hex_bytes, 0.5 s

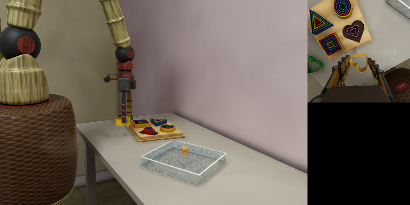R -121 350 1250, 0 100 0, -6 0 -100, 60. Base. Camera 446, 0 22 98, 100 -2 0

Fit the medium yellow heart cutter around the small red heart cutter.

9037EA808804804C948ED800800800
